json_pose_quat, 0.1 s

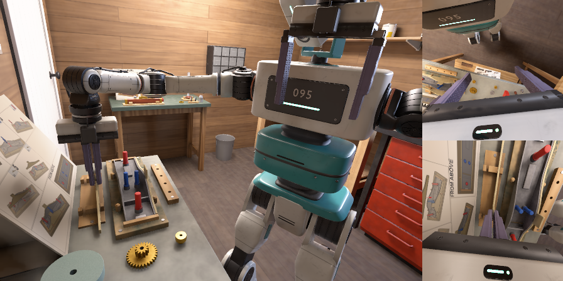R 534 -366 79, 0 0 -100, -91 41 0, 4. L 295 75 336, 0 0 -100, 0 100 0, 128. Base. Camera 762 204 422, -73 -58 -36, -64 76 6
{"right": {"position": [0.534, -0.366, 0.079], "rotation": [0.002, -0.543, 0.840, 0.000], "gripper": 0.004}, "left": {"position": [0.295, 0.075, 0.336], "rotation": [0.000, 0.000, -1.000, 0.000], "gripper": 0.128}, "base": [0.000, 0.000, 0.000]}

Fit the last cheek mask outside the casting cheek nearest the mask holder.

{"right": {"position": [0.534, -0.366, 0.087], "gripper": 0.000}}
